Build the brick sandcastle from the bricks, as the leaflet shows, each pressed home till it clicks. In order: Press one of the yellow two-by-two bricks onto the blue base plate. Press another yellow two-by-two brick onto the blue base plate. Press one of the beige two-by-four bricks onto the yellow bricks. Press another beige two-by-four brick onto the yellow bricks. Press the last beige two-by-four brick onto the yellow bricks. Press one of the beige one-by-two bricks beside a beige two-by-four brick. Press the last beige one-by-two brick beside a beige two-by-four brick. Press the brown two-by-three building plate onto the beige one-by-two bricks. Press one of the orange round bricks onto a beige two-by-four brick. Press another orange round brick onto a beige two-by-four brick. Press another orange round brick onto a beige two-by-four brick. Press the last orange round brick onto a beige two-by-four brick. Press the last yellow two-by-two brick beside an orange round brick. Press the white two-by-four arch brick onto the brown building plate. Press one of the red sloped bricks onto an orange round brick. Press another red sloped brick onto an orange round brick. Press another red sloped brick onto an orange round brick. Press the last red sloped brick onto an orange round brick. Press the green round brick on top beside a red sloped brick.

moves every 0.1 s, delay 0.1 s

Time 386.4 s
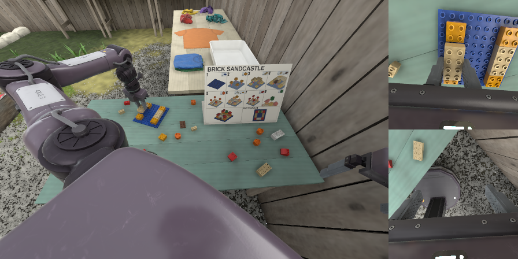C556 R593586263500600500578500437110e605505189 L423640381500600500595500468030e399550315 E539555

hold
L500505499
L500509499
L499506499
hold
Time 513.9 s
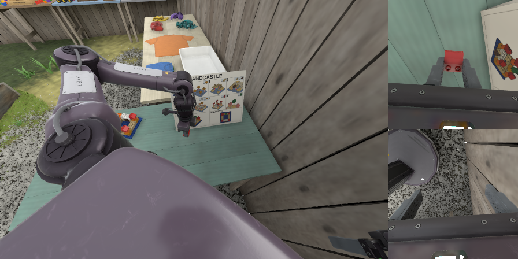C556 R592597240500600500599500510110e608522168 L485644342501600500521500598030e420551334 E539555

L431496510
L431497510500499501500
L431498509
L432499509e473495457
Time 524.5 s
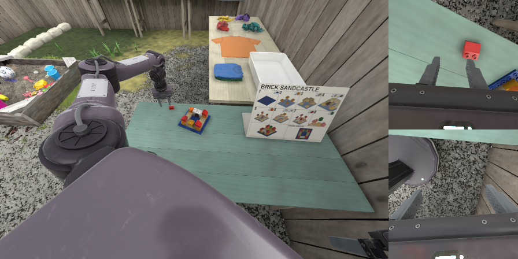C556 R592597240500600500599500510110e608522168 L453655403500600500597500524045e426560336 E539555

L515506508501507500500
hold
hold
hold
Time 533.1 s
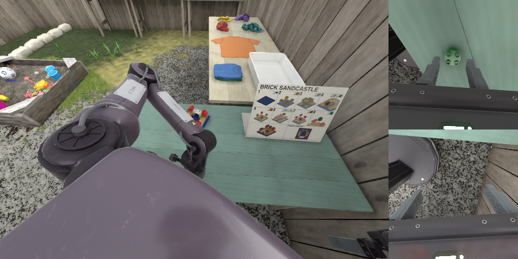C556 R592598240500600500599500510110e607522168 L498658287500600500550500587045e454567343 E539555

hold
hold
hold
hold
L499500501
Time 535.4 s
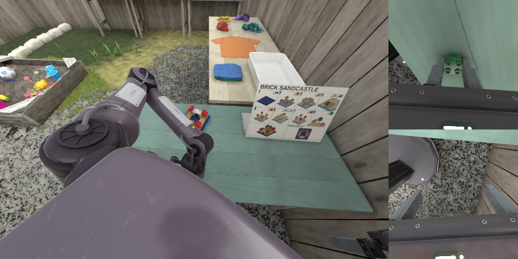C556 R592598240500600500599500510110e608522168 L498664288500600500550500587030e453570342 E539555

L499495499
L499489502
L499477513
L498468526e480467504
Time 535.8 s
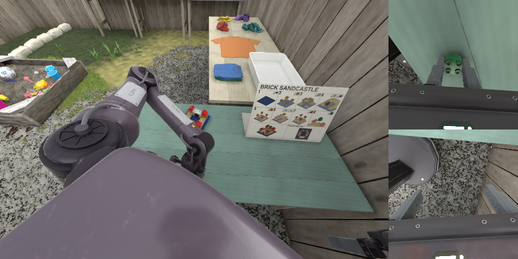C556 R592598240500600500599500510110e608522168 L497662288500600500550500587030e453569342 E539555

L496469542500499500500e465460501
L496474554500498500500e455468494
L496480559500498500500e457479490
L496484560
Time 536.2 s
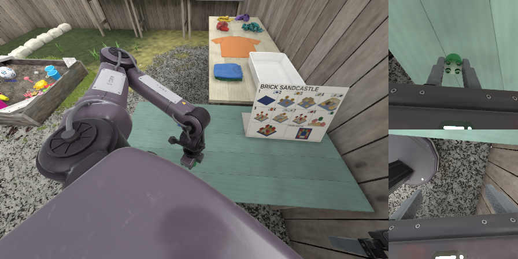C556 R592597240500600500599500510110e607522168 L497649306500600500549500587030e438554342 E539555

L496487560501498500500
L496490560
L496493559500498500500
L497496559500498500500
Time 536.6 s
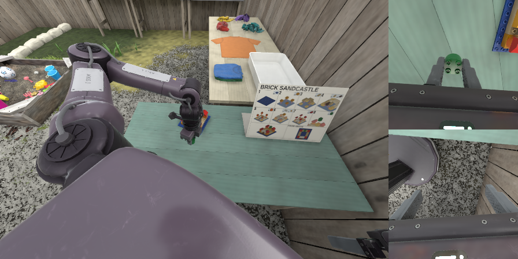C556 R592598240500600500599500510110e608522168 L495643333500600500547500588030e426551337 E539555

L497500559
L497505557501499500500
L497514546501498500500
L497521532e515503507
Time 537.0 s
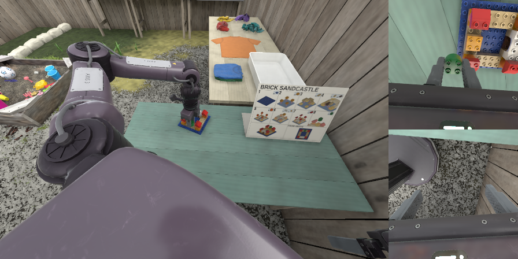C556 R592598240500600500599500510110e608522168 L493644359500600499544501590030e427550338 E539555

L498517516
L500508504
hold
hold
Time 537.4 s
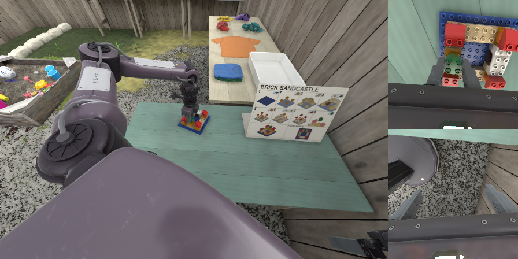C556 R592598240500600500599500510110e608522168 L493650368500600500543500590030e431551339 E539555

hold
hold
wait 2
L499499498
hold
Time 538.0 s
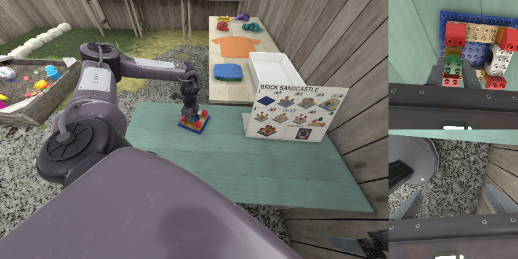C556 R592598240500600500599500510110e608522168 L493650368500600500543500590030e431552339 E539555

hold
hold
L500501499
L500503499
L500505499
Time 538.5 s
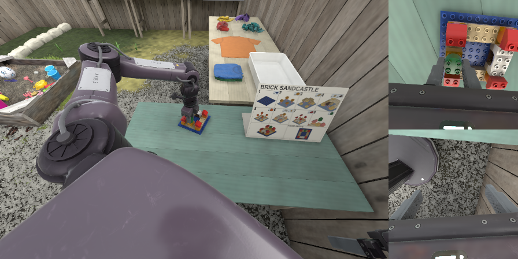C556 R592598240500600500599500510110e608522168 L493651367500600500543500590030e431552339 E539555

L500505499
L499505499
L499506499
L499508499
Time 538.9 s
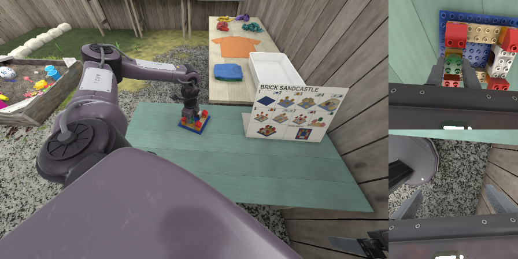C556 R592598240500600500599500510110e608522168 L493652368500600500544500590030e432552340 E539555

L499508499
L499503499
L499500499
hold
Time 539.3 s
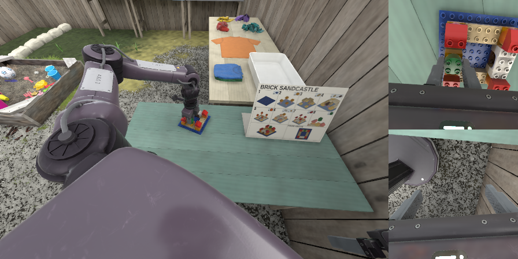C556 R592598240500600500599500510110e608522168 L493653368500600500543500590030e432553340 E539555

L499499499
hold
hold
L499499499500500500540
hold
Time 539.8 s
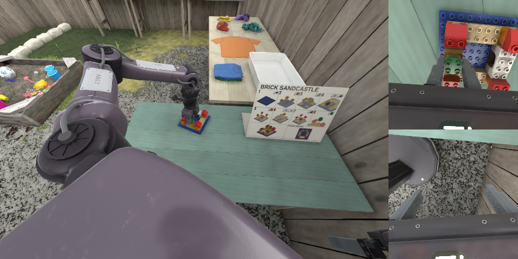C556 R592598240500600500599500510110e608522168 L493653367500600500544500590030e432553339 E539555

hold
hold
hold
hold
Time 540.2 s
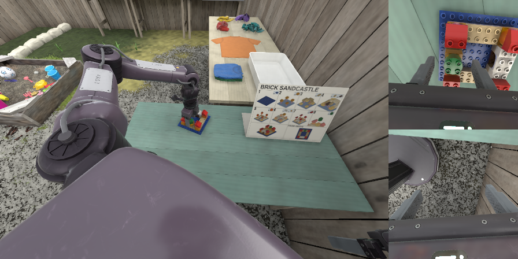C556 R592598240500600500599500510110e608522168 L493653367500600500544500590069e432553339 E539555

hold
hold
L497493503
L492480509
L485468518
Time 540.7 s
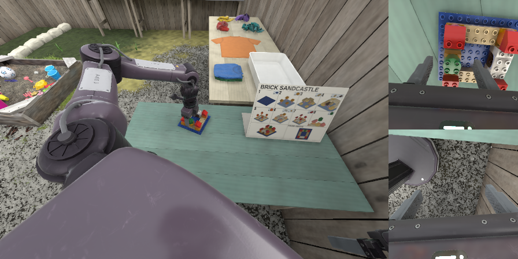C556 R592598240500600500599500510110e608522168 L492651369500600500544500590070e431552339 E539555

L479461526
L475459530e493483496
L474460531e497477497
L478467527e502481499
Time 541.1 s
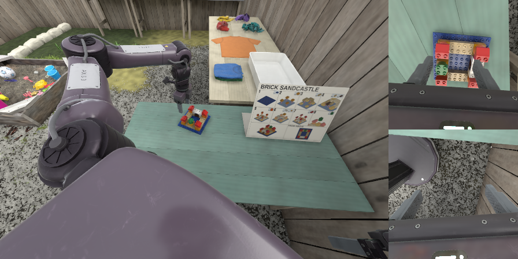C556 R592597240500600500599500510110e608522168 L482634381500600500544500590070e427546337 E539555

L483479521e505489501
L489490513
hold
L499498500
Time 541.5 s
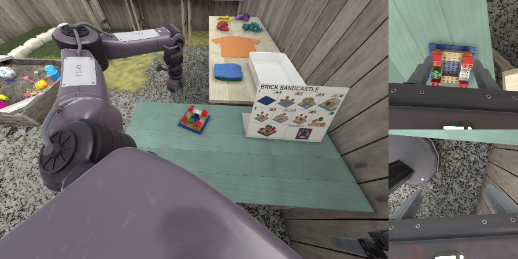C556 R592597240500600500599500510110e608522168 L476626389500600500544500590070e427541336 E539555

hold
hold
hold
hold
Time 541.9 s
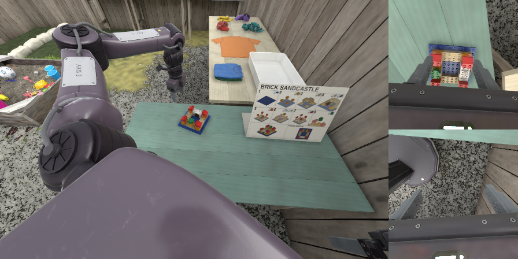C556 R592597240500600500599500510110e608522168 L476626389500600500544500590070e427541337 E539555

hold
hold
hold
hold
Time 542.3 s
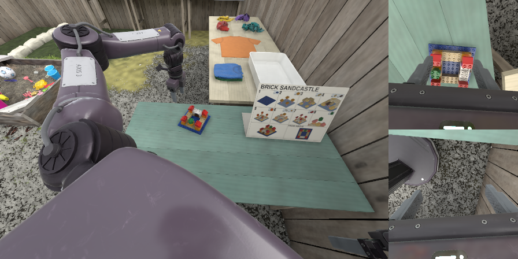C556 R592597240500600500599500510110e608522168 L476626389500600500544500590070e427541336 E539555

hold
hold
hold
hold
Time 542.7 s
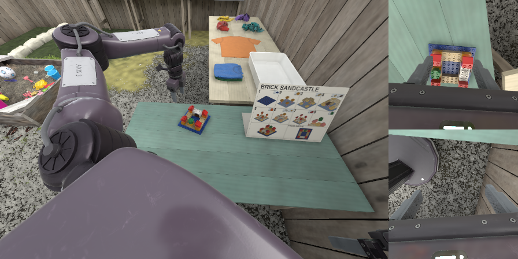C556 R592597240500600500599500510110e608522168 L476626389500600500544500590070e427541336 E539555

done
